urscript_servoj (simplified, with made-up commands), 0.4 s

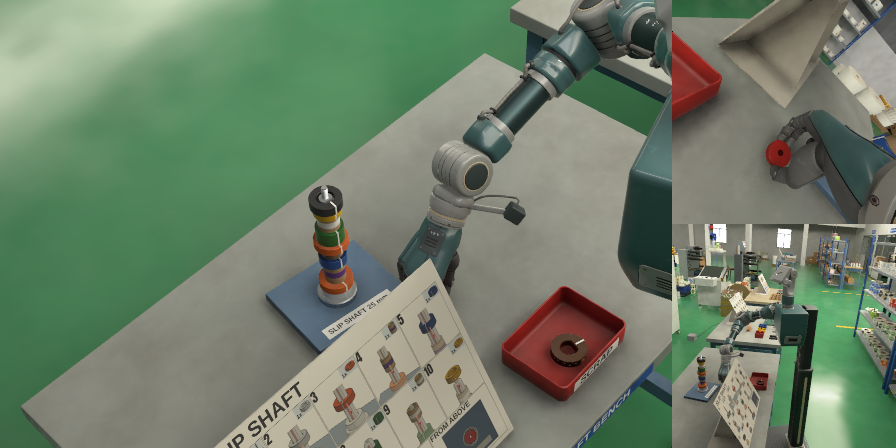R joints 61 43 -99 104 77 -33 -27, 408 -15 19, -1 0 -100, 11 99 0, 36, tips 14 21 125, 24 73 126, 6 71 125, -10 40 66, -21 39 60. Torso joints 753. Base. Camera -86 976 1396, 38 -57 -73, -87 -48 -8
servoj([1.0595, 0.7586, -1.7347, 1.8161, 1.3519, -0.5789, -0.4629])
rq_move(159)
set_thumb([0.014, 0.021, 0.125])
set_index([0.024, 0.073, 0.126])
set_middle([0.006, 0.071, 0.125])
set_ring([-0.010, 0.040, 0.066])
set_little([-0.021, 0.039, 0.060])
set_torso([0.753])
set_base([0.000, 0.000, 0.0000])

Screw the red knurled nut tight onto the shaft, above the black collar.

servoj([1.0588, 0.7564, -1.7349, 1.8152, 1.3480, -0.5791, -0.4593])
rq_move(207)
set_thumb([0.019, 0.058, 0.110])
set_index([0.022, 0.053, 0.120])
set_middle([0.006, 0.055, 0.119])
set_ring([-0.010, 0.040, 0.063])
set_little([-0.020, 0.039, 0.057])
set_base([0.000, 0.000, -0.0002])
